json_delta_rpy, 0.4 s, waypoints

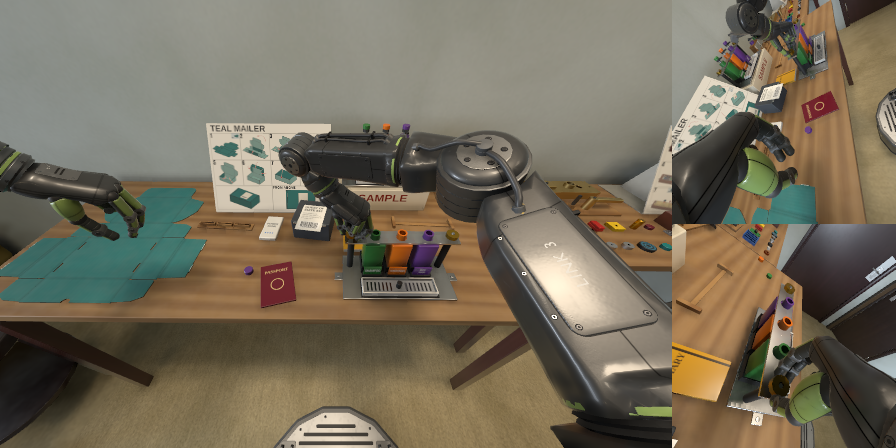R 494 -36 142, 0 -1 -100, -25 -97 1, 22, tips 14 28 124, 24 65 126, 6 64 126, -10 43 56, -22 42 51. L 399 399 237, 0 0 -100, -47 88 -1, 14, tips 15 -32 124, 23 -61 126, 7 -61 125, -10 -40 66, -21 -39 59. Base. Head 0 43. Camera 104 3 531, 73 0 -68, 0 -100 0

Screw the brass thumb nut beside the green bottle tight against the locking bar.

{"right": {"position": {"x": 1.5, "y": 0.1, "z": 9.0}, "rotation": {"roll": 0.3, "pitch": -0.3, "yaw": 45.4}, "grip": 0.39, "thumb": {"thumb_x": -0.1, "thumb_y": -6.8, "thumb_z": 0.0}, "index": {"index_x": 0.3, "index_y": 7.3, "index_z": -0.5}, "middle": {"middle_x": 0.4, "middle_y": 9.2, "middle_z": -0.6}, "ring": {"ring_x": 0.0, "ring_y": -2.0, "ring_z": 4.5}, "little": {"little_x": 0.5, "little_y": -1.5, "little_z": 3.0}}, "left": {"position": {"x": 0.1, "y": 0.0, "z": 0.0}, "thumb": {"thumb_x": 0.0, "thumb_y": -0.2, "thumb_z": 0.0}, "index": {"index_x": -0.2, "index_y": -0.6, "index_z": -0.3}, "middle": {"middle_x": 0.0, "middle_y": -0.5, "middle_z": -0.7}, "ring": {"ring_x": 0.0, "ring_y": -0.1, "ring_z": 0.1}, "little": {"little_x": 0.2, "little_y": 0.1, "little_z": -0.1}}, "base": {"forward": 0.1, "left": -0.1, "turn_left": 0.0}, "head": {"pan": 0.1, "tilt": 0.0}}
